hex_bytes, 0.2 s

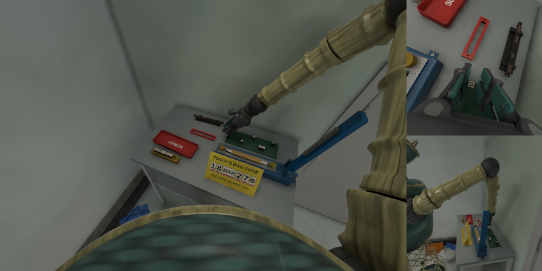R 137 652 609, -48 87 14, 28 0 96, 24. Base. Head -2 49. Camera 730, 0 76 65, 100 0 0

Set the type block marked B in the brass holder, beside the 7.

7A780789C800800800C9F800800800800800
